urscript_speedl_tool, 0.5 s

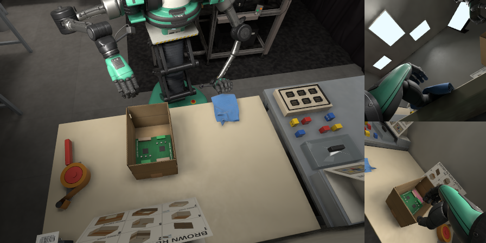R -196 616 516, 5 100 -8, 56 -10 -82, 45, tips 15 17 125, 21 77 125, 4 77 126, -12 77 121, -28 79 110. L 228 874 693, 13 -11 -98, 2 99 -11, 38, tips 15 -21 124, 21 -73 125, 4 -74 125, -13 -74 122, -27 -76 109. Base. Camera 1711, 0 86 51, 100 0 0

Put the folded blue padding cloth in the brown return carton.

speedl(in_tool([0.000, 0.000, 0.000, 0.00, 0.00, 0.00]), a=5) # right
rq_move(137) # right
set_thumb([0.000, 0.000, 0.000]) # right
set_index([0.000, 0.000, 0.000]) # right
set_middle([0.000, 0.000, 0.000]) # right
set_ring([0.000, 0.000, 0.000]) # right
set_little([0.000, 0.000, 0.000]) # right
speedl(in_tool([-0.001, 0.009, 0.000, 0.00, 0.00, 0.00]), a=5) # left
rq_move(180) # left
set_thumb([0.000, -0.014, 0.000]) # left
set_index([0.000, 0.012, -0.001]) # left
set_middle([0.000, 0.009, 0.000]) # left
set_ring([0.000, 0.014, 0.000]) # left
set_little([0.000, 0.013, 0.000]) # left
set_base([0.000, 0.000, 0.000])
